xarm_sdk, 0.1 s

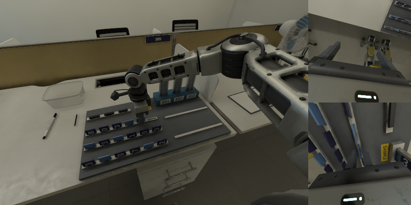R 479 -80 42, 0 0 -100, 100 0 0, 18. L 280 320 303, 0 0 -100, 0 -100 0, 110. Base. Head -18 42. Camera 119 -26 460, 71 -23 -67, -31 -95 0
right.set_servo_cartesian([479.2, -79.8, 42.1, -179.9, 0.1, 89.8])
right.set_gripper_position(143)
left.set_servo_cartesian([279.5, 320.4, 303.2, 180.0, 0.0, 0.0])
left.set_gripper_position(850)
base.move(0.0, 0.0, 0.0)
head.move(-17.9, 42.1)

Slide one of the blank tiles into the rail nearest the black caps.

right.set_servo_cartesian([479.3, -80.0, 42.1, -179.9, 0.1, 89.8])
right.set_gripper_position(4)
left.set_servo_cartesian([279.3, 320.4, 303.3, 180.0, 0.0, 0.0])
base.move(0.0, 0.1, 0.0)
